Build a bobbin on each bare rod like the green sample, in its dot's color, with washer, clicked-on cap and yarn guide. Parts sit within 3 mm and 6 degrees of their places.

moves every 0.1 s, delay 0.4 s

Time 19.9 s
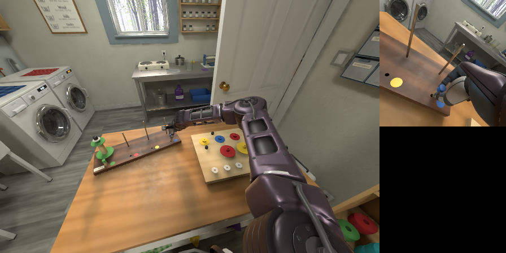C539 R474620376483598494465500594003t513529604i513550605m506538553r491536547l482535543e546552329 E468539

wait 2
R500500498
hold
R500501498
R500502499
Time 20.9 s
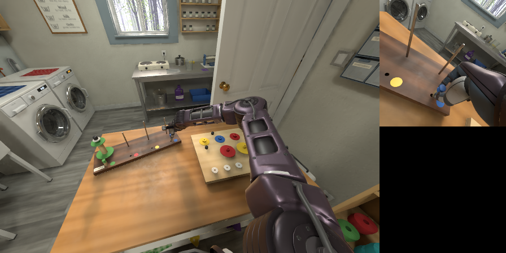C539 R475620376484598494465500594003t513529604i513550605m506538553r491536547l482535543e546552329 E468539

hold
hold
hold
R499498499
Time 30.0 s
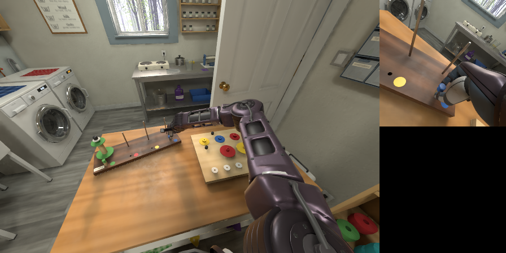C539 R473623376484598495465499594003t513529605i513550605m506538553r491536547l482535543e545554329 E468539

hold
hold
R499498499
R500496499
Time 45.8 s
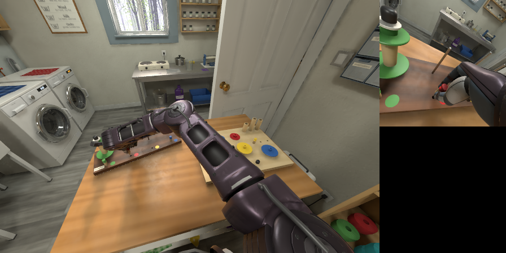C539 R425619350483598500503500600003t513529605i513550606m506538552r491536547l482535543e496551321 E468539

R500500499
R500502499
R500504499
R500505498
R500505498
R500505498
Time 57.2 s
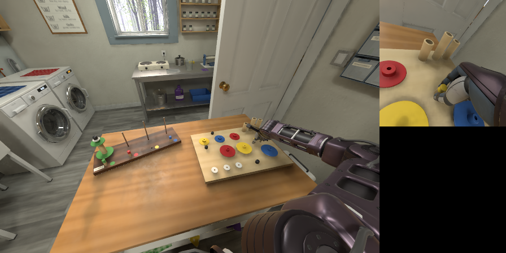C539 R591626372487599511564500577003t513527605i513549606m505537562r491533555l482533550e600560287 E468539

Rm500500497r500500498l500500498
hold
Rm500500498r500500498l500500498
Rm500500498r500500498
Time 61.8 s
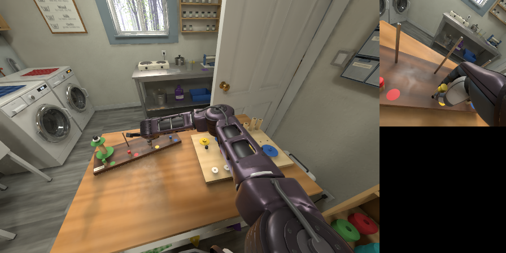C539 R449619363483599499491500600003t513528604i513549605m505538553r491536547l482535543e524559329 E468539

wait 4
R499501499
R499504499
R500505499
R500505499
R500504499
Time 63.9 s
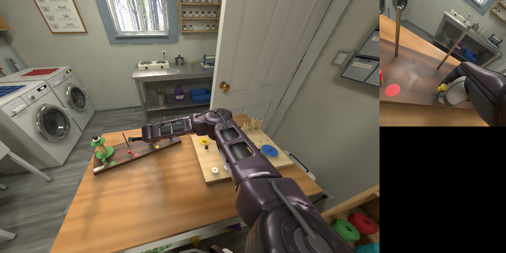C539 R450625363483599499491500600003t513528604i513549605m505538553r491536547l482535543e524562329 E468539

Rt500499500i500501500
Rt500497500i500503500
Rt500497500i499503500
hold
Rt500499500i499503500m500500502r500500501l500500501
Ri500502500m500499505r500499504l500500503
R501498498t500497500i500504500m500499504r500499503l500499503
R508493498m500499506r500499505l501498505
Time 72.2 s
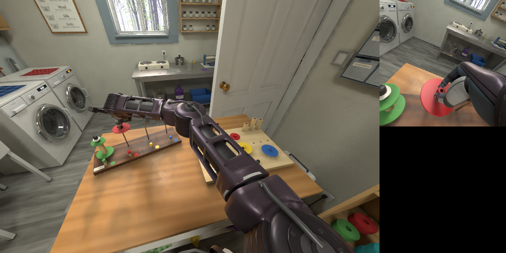C539 R417594366466594496491500600004t513527604i513549605m506538553r492536547l482535543e500554323 E468539

hold
hold
hold
hold
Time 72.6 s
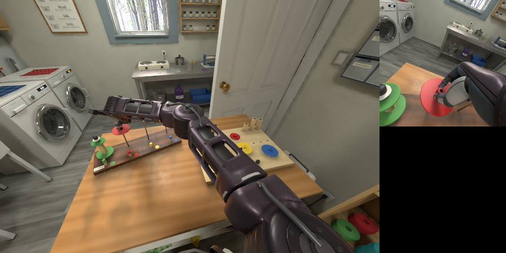C539 R417595366466594497491500600005t513526604i514550605m506537554r492536548l482535544e499554323 E468539

R501499498
hold
R501499498
hold
hold
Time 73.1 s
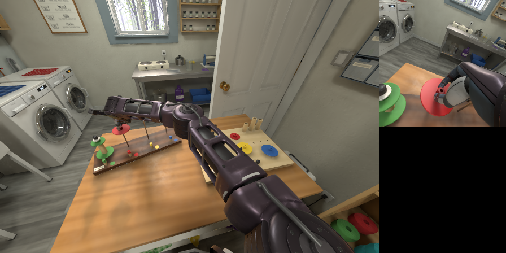C539 R417595366466594497491500600005t513526604i514550605m506537554r492536548l482534544e499554323 E468539

hold
R499501498e499497500
R499503498
R499503498
R499504498
R499504498t502506499m500500501
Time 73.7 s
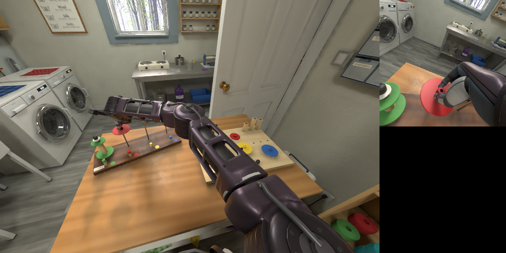C539 R417595366466594497491500600005t513526604i514550605m506537554r492536548l482534544e500554323 E468539

R500504498
R500502499
hold
hold
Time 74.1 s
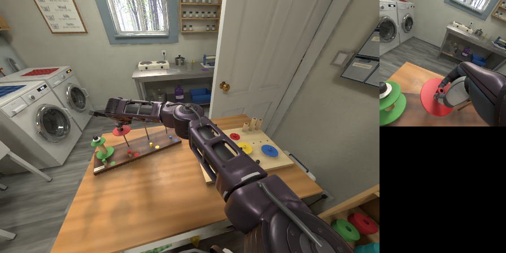C539 R417597366466594497491500600005t513526604i514550605m506537554r492536548l482534544e499555323 E468539

hold
R500510498
R500522498
R500536499
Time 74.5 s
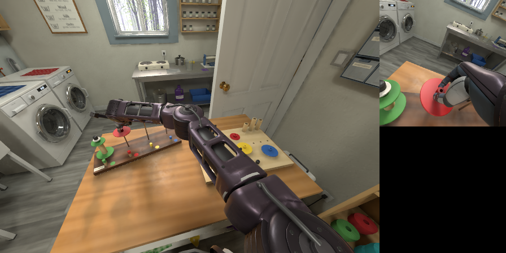C539 R417598366466594497491500600005t514526604i514550605m506537555r492536548l482534544e499555323 E468539

R499542499
R500542498
R500536498
R500525499t499506498
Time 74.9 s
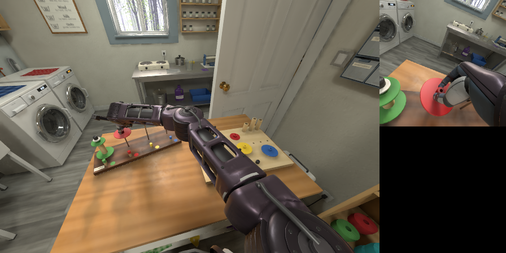C539 R417604366466594497491500600005t514527604i514550605m506537555r492536548l482534544e499560322 E468539

R500516499t499504499i500495499e497507497
Rt500501500i500498500e498501499
R500502499t501499500i500501500
Rt501497500i500503500
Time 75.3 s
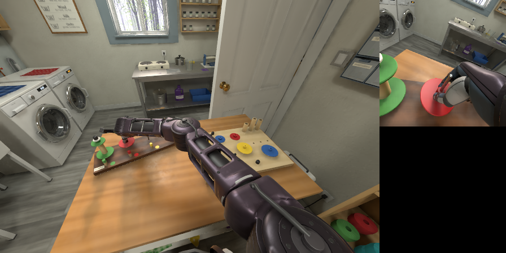C539 R417620365466594497491500600005t514527604i514550605m506537555r492536548l482534544e497568320 E468539

hold
Rt500498500
Ri500502500m500500502r500499502l500500501
Rt499499500r500498503
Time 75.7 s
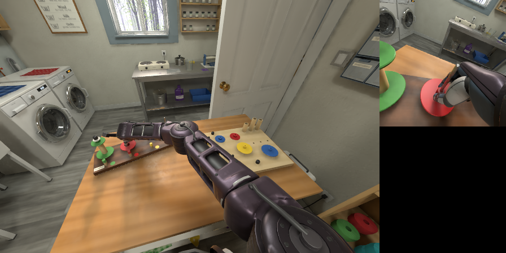C539 R417623366466594497491500600007t514525605i514551605m506537555r492536548l482534544e497568320 E468539

Ri500502500m500498504r500499502l500499504
Ri499501500m499500505r500500502
Rt499500500i499501500m499500505r500500502l500500503
Rl500500501
Rr500500502l500500501
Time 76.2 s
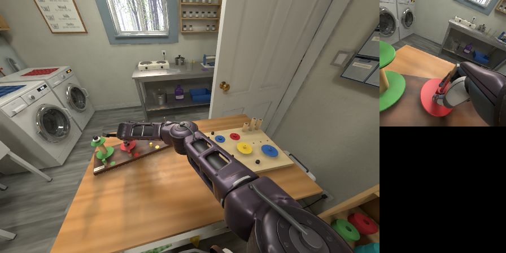C539 R417623366466594497491500600011t514523604i513554605m506537557r492534551l482534545e497568320 E468539

Rm500500501
R500493498t500497500i500503500r500500502l501500501
R500483498r500499502l501499502
R503468499r500500501l501500501
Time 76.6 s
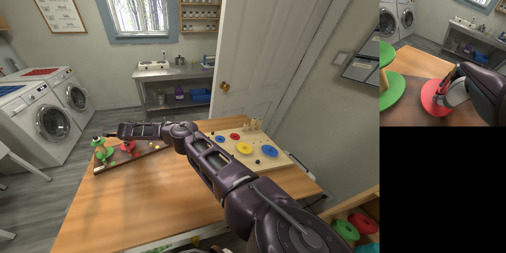C539 R417623366466594497491500600011t513523604i513556605m505537562r492534553l481533548e497568320 E468539

R506454499r500500501l500500501
R514448498e521471512
R523448497500501500500
R536459497500502500500
R547473497500502500500
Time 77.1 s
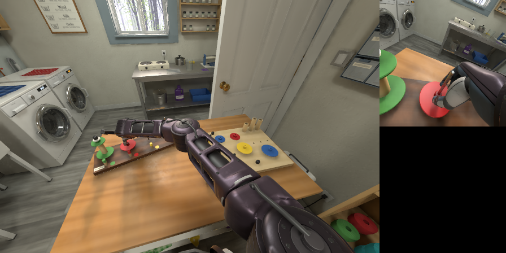C539 R418615365466594497491500600015t513520604i513559605m505537562r492534555l482533550e500563323 E468539

R554487497499502500500e555490510
R557498497499503499500e555494507
R558505497499503499500e555500503
R558507497500503499500e556503499
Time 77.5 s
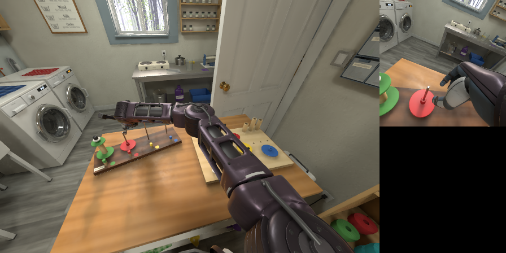C539 R428596365466594498493499600015t513520604i513559605m505537562r492534555l482533550e515554328 E468539

R559507497500502500500e556503495
R559508497500503500500e556503491
R558508497
R557507497499503499500
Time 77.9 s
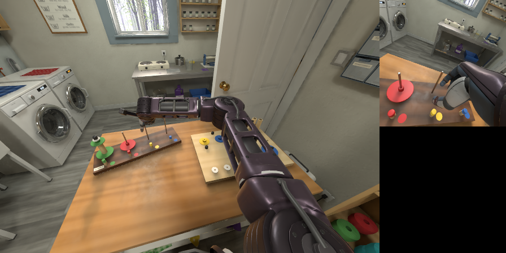C539 R451595364466594499496500600015t513520604i513559605m505537562r492534555l482533550e537553330 E468539

R558507496499503499500
R558507496
R557507497500502500500
R557506497500503500500
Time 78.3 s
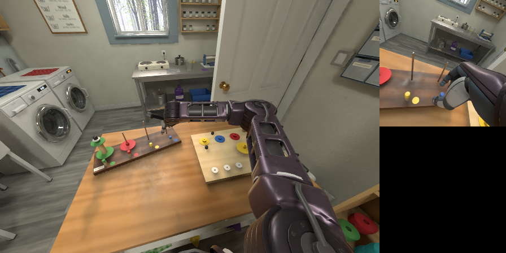C539 R471598364465594501500499600015t513520604i513559605m505537562r492534555l482533550e554554327 E468539

R557506497500503500500
R557506497500503500500
R557507497500503500500
R557507498500503499500
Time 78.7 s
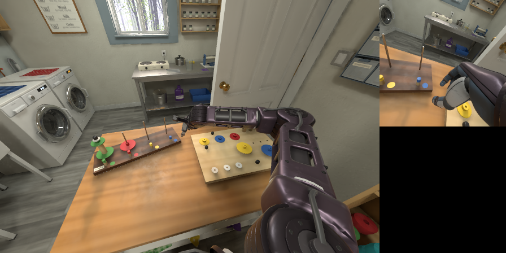C539 R498601363466594501504500600015t513520604i513559605m505537562r492534555l482533550e578555314 E468539

R557507498500503499500
R556506498500503500500e525498463
R557506498500503500500
R558507497
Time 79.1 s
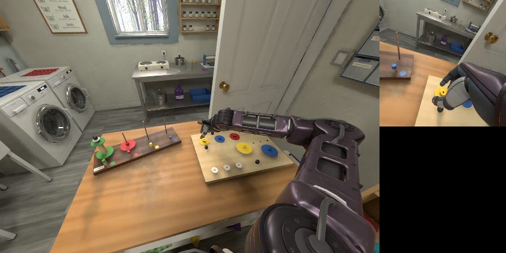C539 R521604362465594503508500600015t513520604i513559605m505537562r492534555l482533550e593555299 E468539

R557507497500502500500e515499468
R556508498500503500500e512500471
R554511498500503500500e508500477
R549516498500503499500
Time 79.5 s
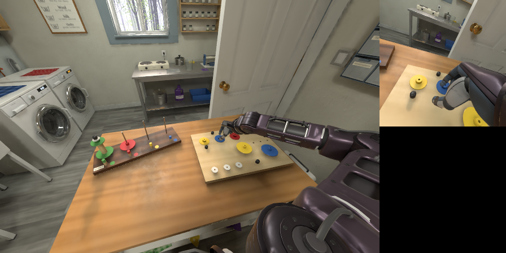C539 R544606361466594504512500599015t513520604i513559605m505537562r492534555l482533550e602553284 E468539

R539521499
R524522500
R510518500500501500500
R502511499
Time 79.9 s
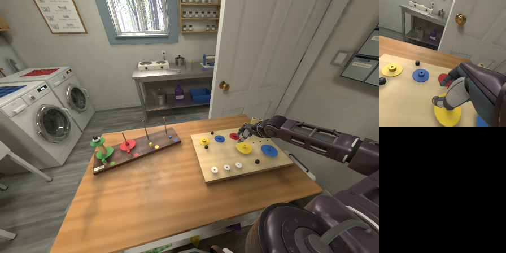C539 R567611360466594505515500599015t513520604i513559605m505537562r492534555l482533550e605553275 E468539

R499504499
R498501500
hold
hold
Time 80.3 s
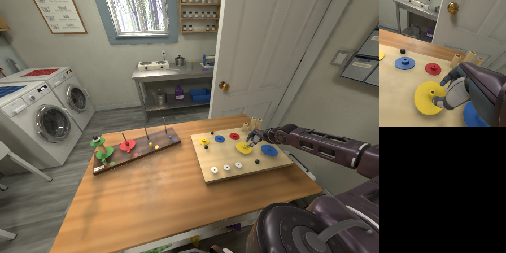C539 R576619360466594506517500599015t513520604i513559605m505537562r492534555l482533550e605553275 E468539

hold
hold
hold
hold
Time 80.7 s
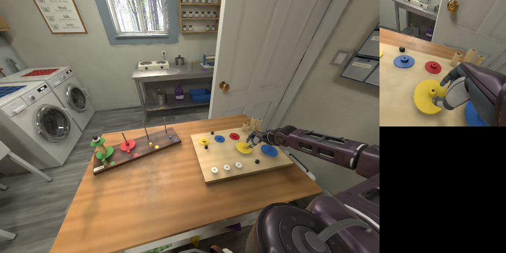C539 R576619360466594506517500599015t513520604i513559605m505537562r492534555l482533550e605553275 E468539

R498500500
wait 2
R498499500
hold
R497500500
R494503500
R490507501t500505500i500495500
R490510501
R493511501t500505500i500495500
R497508500t500504500i500495500
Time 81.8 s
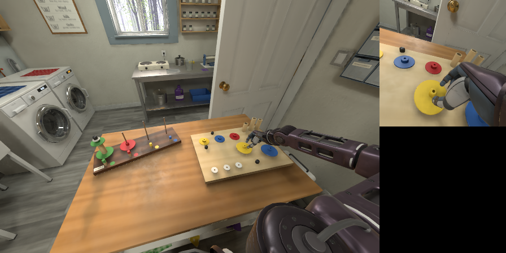C539 R575619360466594506517500599015t513520604i513559605m505537562r492534555l482533550e605553276 E468539

Rt500504500i500495500
Rt500504500i501495500
Rt500502499i501497499
Rt500507498i501492497m500500499r500500499l500500499
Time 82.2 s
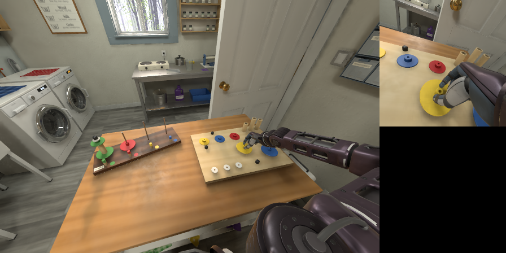C539 R573623361466594506517500599008t513525604i513554605m505537562r492534555l482533550e604554278 E468539

Rt501513496i502487495m500500497r500500497l501500498
Rt501515495i502486495
R495496500t501516495i502486495m500500497l501500498
R489489501m500500497r500500498l500500498
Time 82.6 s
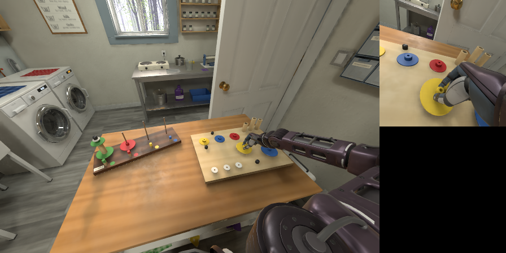C539 R573624361466594506517500599006t513526605i513552606m505537562r492534555l482533550e604554278 E468539

R476483503t502515495r500500498l500500498
R462480504m500500497r500500498l500500498
R450480506
R445481507m500500497r500500498l500500498
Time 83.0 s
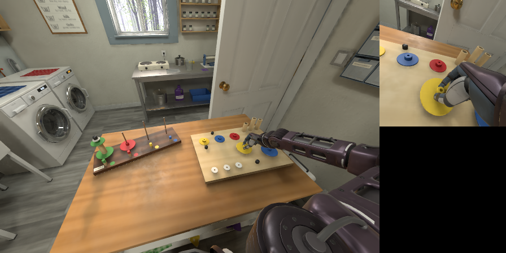C539 R572623361466594506517500599004t512527604i513550605m505537559r492534553l483533548e604554278 E468539

R444483507
R443483507
R444484507m500501498r500501498l500501498
R443483507
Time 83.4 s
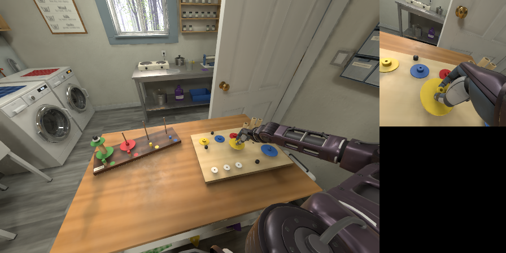C539 R556615363466594506517500599004t513527604i513551605m505537556r492534551l482533546e602555284 E468539

R444483507
R443483506
R443483506r499501499l500501500
R444484507
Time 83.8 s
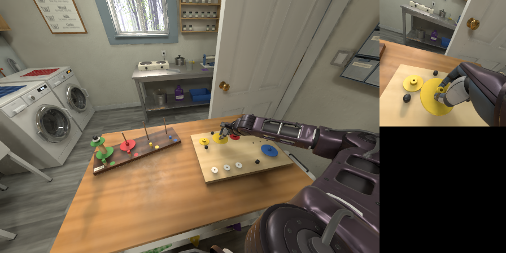C539 R534609366466594506517500599004t513528604i513551605m505538554r492534548l482534544e594555298 E468539

R444483507
R444483507
R444483506
R444483506
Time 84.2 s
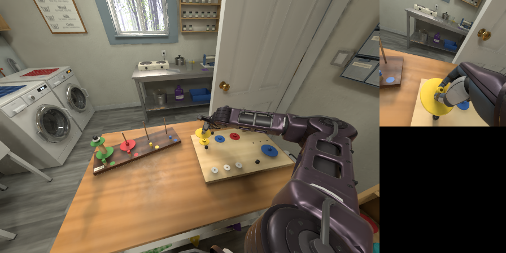C539 R512602369466594506517500599004t513528604i513551605m505538553r492535547l482535543e580555312 E468539

R444483506e450481519
R444483506
R445482506
R445484506e446484508
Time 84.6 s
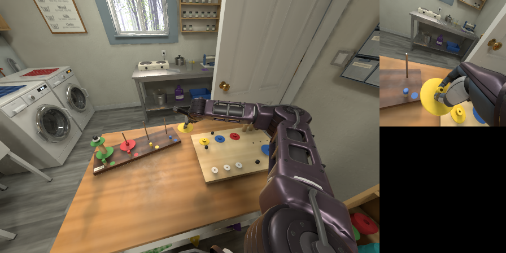C539 R489596372466594506517500599004t513528604i513551605m505538553r491536547l482535543e562553324 E468539

R445484506500499500500e444482504
R447485506
R454490504
R464494503
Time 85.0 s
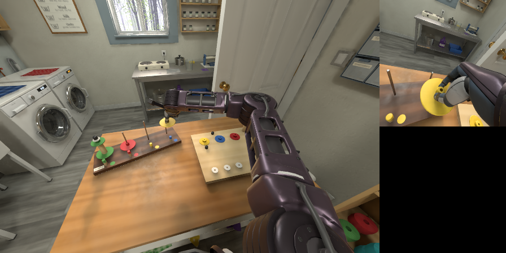C539 R470590375466594506517500599004t513528604i513551605m505538553r491536547l482535543e546548328 E468539

R475501502
R483507501
R490509500
R496507499
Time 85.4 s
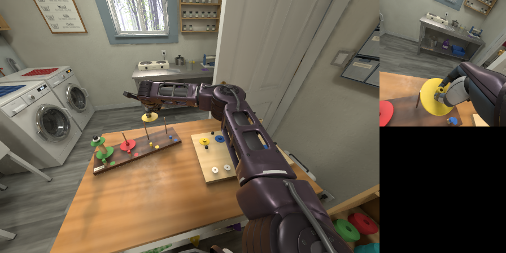C539 R447585378466594505516501599004t513528604i513551605m505538553r491536547l482535543e521543328 E468539

R499503499
hold
hold
hold
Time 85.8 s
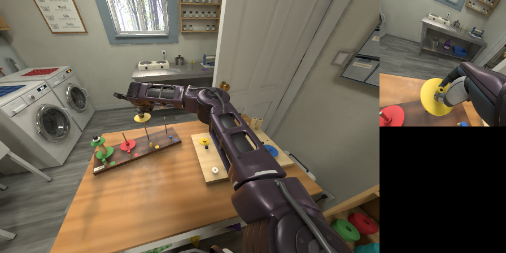C539 R441587379466594505516500599004t513528604i513551605m505538553r491536547l482535543e516545328 E468539

hold
R501499498
hold
R501499498
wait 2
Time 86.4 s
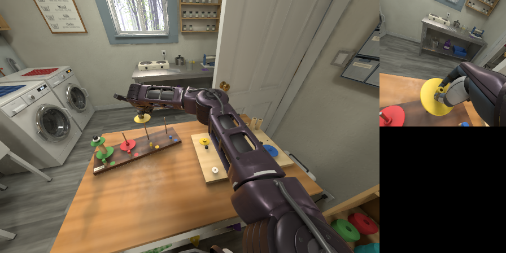C539 R441588379466594505516500599004t513528604i513551605m505538553r491536547l482535543e516545328 E468539

hold
R500501499
R499503498t503514495
R499504498
R499504498
R500504499
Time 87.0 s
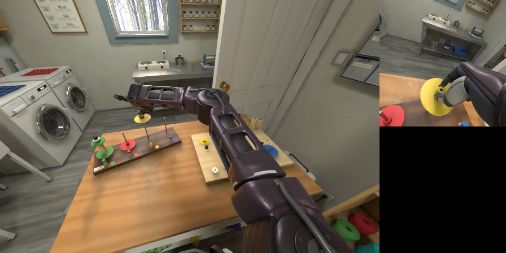C539 R441588378466594505516500599004t513528604i513551605m505538553r491536547l482535543e516545328 E468539

R500503499
hold
R500500498
hold
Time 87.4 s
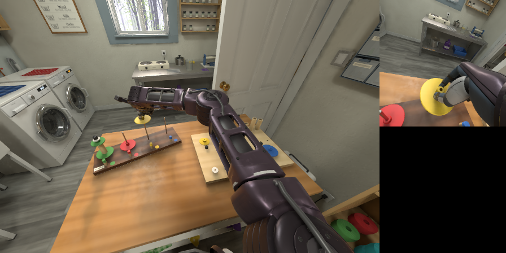C539 R441590378466594505516500599004t514528604i513551605m505538553r491536547l482535543e516547328 E468539

hold
hold
R499509499
R499520499
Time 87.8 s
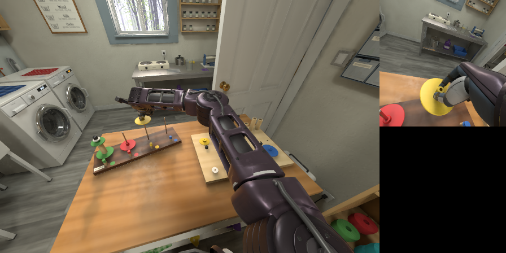C539 R441591378466594505516500599004t514528604i513551605m505538553r491536547l482535543e516547328 E468539

R500533499e497515501
R500540499e498517500
R500545498
R500544498500501500500t500514495
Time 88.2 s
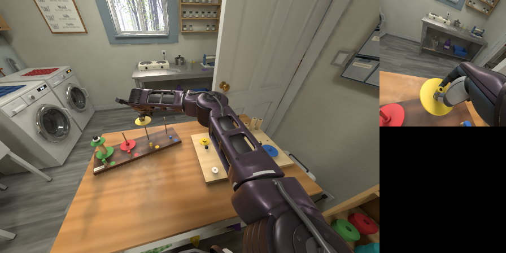C539 R441595379466594505516500599004t514528604i513551605m505538553r491536547l482535543e516549328 E468539

R500540499
R499533499
R499522499
R500514498t501511497i502489497
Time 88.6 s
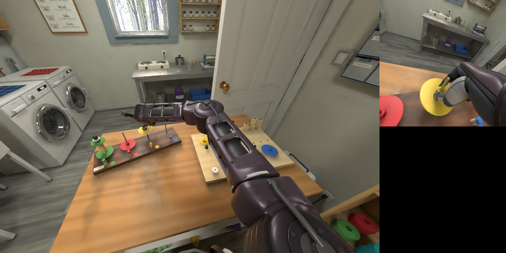C539 R441611378466594505517500599004t514528604i513551605m505538553r491536547l482535543e515557328 E468539

Rt501504499i501496499
R500501499t500499500i500501500
Rt500497500i499503500
Rt500496500i499503500
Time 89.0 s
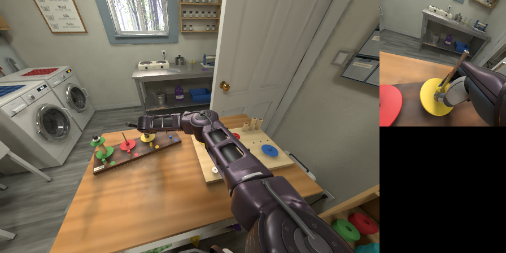C539 R441622378466594505517500599005t513527604i513551605m505538553r491536547l482535543e513563327 E468539

hold
Rt500499500i500502500m500500502r500500501l500500501
Rm500499505r500497503l500500503
Rm500499504r500498505l500499503
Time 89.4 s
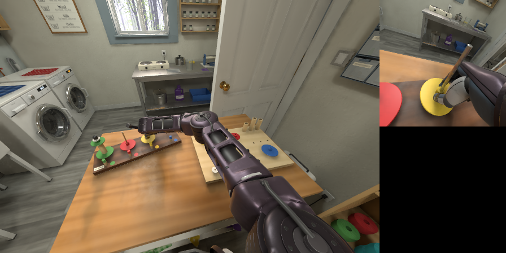C539 R441623378466594506517500599009t513525604i513553606m505538553r491536547l482535543e513564327 E468539

Rm500499506r500499503l501498505
Rt499499500r500500502
Rm500500505r500500502l500500502
Rm500500502l500500501
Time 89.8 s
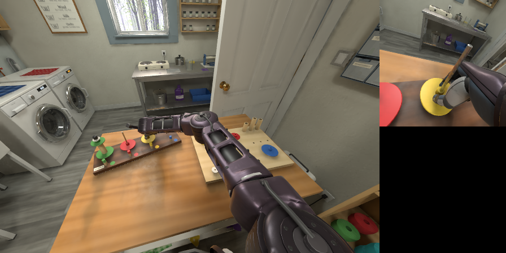C539 R441623378466594505517500599011t513523604i513555606m505537557r491534550l481535545e513564327 E468539

Rm500500502r500500502l500500501
R505497498t500497500i500503500r500500502
R514492496e518491504
R523483495r500500502e526484507
R528475494500501500500l501500501
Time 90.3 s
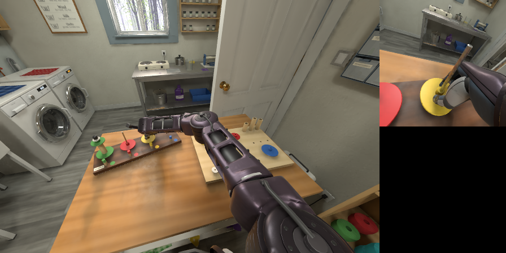C539 R441623378466594506517500599011t512523604i513556606m505536562r491534553l482534549e513564327 E468539

R535476493500503500500
R544484492500505500500
R553493491500506500500
R557498490500506499500
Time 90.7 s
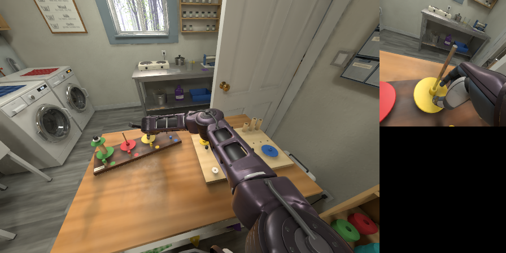C539 R446620378466594506517500599015t512520604i513558606m505536563r491533555l482533549e519561328 E468539

R559500490500507499500e551496493
R558501490499507500500e551497489
R558502490499507500500e550497486
R558502490500507500500
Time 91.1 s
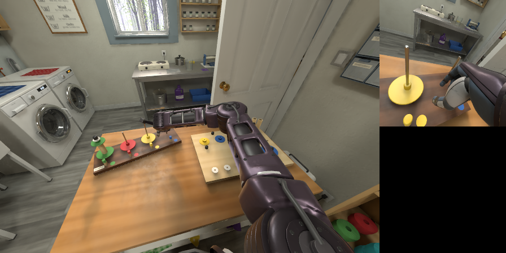C539 R463613375466594508523500597015t512520604i513558606m505536563r492533556l482533550e536556330 E468539

R559501490500507499500
R558501490500507499500
R558501490500507499500
R558501490500507500500
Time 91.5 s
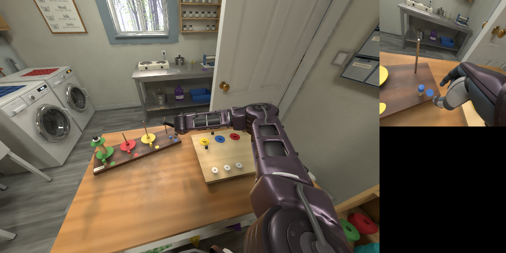C539 R489614371467594511533500594015t512520604i513558606m505536563r492533556l482533550e562555324 E468539

R558501490499507500500
R558502491499507500500
R558502491500507500500
R557501491500507499500
